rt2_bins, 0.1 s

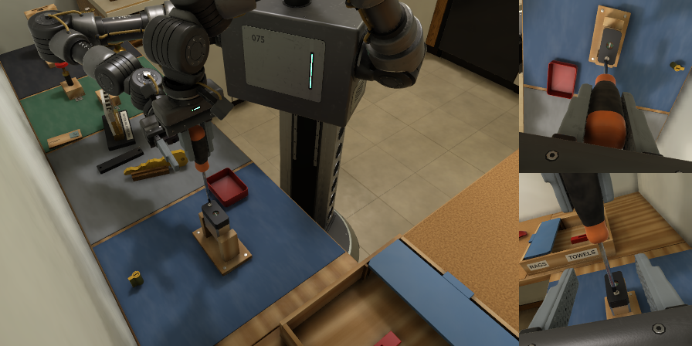R 479 -45 1136, 48 84 -26, 87 -49 0, 60. L 503 4 1198, 0 0 -100, 89 -47 0, 29. Base. Camera 920 370 1689, -60 -35 -72, -46 89 -4

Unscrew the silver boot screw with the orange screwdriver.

0 128 128 128 128 128 128 117 128 128 128 128 128 82 255 128 128 128
